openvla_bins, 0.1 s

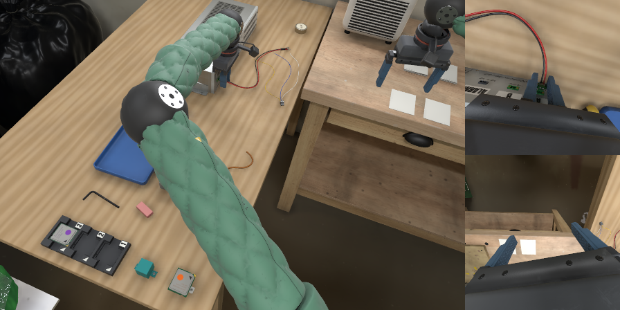R 432 -179 882, -5 61 79, -99 -12 3, 110. L -25 -245 1165, -6 60 80, -36 73 -58, 19. Base. Camera 1660, 5 -60 -79

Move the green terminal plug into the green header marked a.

128 128 128 128 128 128 255 127 128 128 128 128 128 1 128 128 128
